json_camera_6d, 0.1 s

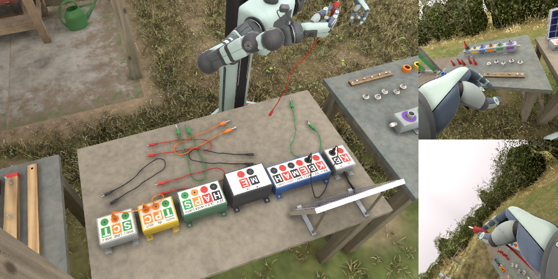R 380 -396 990, 64 -75 19, 75 54 -39, 2, tips 14 29 104, 13 49 106, 6 38 53, -9 36 47. L 748 -599 1644, -31 85 42, -82 -47 33, 14, tips 13 -20 104, 13 -58 105, 6 -37 62, -9 -34 55. Base. Camera 1238, 0 -58 -81
{"right": {"position": [0.380, -0.396, 0.990], "rotation": [-0.191, -0.393, -0.899, 0.747, 0.536, -0.393], "gripper": 0.002, "thumb": [0.014, 0.029, 0.104], "index": [0.013, 0.049, 0.106], "middle": [0.006, 0.038, 0.053], "ring": [-0.009, 0.036, 0.047]}, "left": {"position": [0.748, -0.599, 1.644], "rotation": [-0.480, 0.243, -0.843, -0.819, -0.467, 0.332], "gripper": 0.014, "thumb": [0.013, -0.020, 0.104], "index": [0.013, -0.058, 0.105], "middle": [0.006, -0.037, 0.062], "ring": [-0.009, -0.034, 0.055]}, "base": [0.000, 0.000, 0.000]}

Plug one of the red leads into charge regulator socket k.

{"right": {"position": [0.380, -0.396, 0.990], "rotation": [-0.191, -0.393, -0.899, 0.747, 0.536, -0.393], "gripper": 0.000, "thumb": [0.015, 0.041, 0.100], "index": [0.015, 0.036, 0.101], "middle": [0.006, 0.038, 0.053], "ring": [-0.009, 0.036, 0.047]}, "left": {"position": [0.748, -0.599, 1.644], "rotation": [-0.480, 0.242, -0.843, -0.819, -0.467, 0.333], "gripper": 0.014, "thumb": [0.013, -0.021, 0.104], "index": [0.013, -0.058, 0.105], "middle": [0.005, -0.037, 0.062], "ring": [-0.009, -0.034, 0.055]}, "base": [0.000, 0.000, 0.000]}
